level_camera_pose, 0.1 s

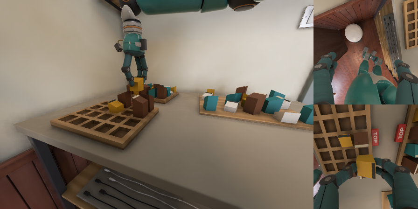R -76 51 396, 0 100 0, 41 0 91, 33, tips 0 -26 145, 12 24 147, -12 25 147. L -285 -96 -8, -1 100 1, 67 0 74, 126, tips 0 75 145, 12 -74 147, -12 -74 147. Base. Head -26 20. Camera 977, 0 34 94, 100 0 0
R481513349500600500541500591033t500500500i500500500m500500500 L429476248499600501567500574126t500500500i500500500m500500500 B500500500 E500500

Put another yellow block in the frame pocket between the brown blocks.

R479519348499600500538500593019t500510497i500491498m500493498
